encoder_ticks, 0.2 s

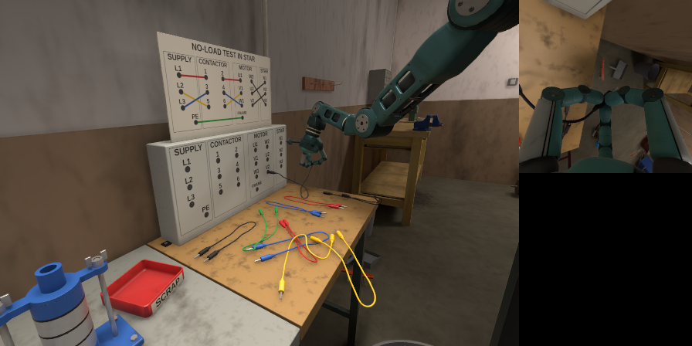R joints 34 41 63 21 -96 69, 563 -328 116, 16 -44 -88, -29 -88 39, 8, tips 0 -12 136, 7 4 135, -14 8 136. Torso joints 677. Base. Camera 147 667 381, 55 -79 -27, -82 -57 -4
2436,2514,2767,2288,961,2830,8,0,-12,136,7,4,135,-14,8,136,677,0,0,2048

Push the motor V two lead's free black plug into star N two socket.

2452,2529,2756,2360,903,2657,0,0,-8,132,6,4,135,-7,2,130,677,0,0,2048
